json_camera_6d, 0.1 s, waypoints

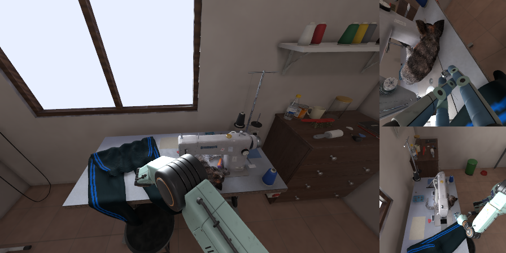R -14 298 770, 76 29 59, -52 81 27, 30, tips 0 26 137, 15 13 156, -20 10 157. Base. Camera 754, 0 -81 -59
{"arm": {"position": [-0.014, 0.298, 0.770], "rotation": [0.400, 0.507, -0.763, -0.520, 0.811, 0.267], "gripper": 0.030, "thumb": [0.000, 0.026, 0.137], "index": [0.015, 0.013, 0.156], "middle": [-0.020, 0.010, 0.157]}, "base": [0.000, 0.000, 0.000]}

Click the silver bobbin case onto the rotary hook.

{"arm": {"position": [-0.025, 0.290, 0.780], "rotation": [0.174, 0.503, -0.847, -0.656, 0.700, 0.281], "gripper": 0.028, "thumb": [0.000, 0.027, 0.136], "index": [0.012, 0.012, 0.155], "middle": [-0.018, 0.010, 0.156]}, "base": [0.001, 0.000, 0.000]}
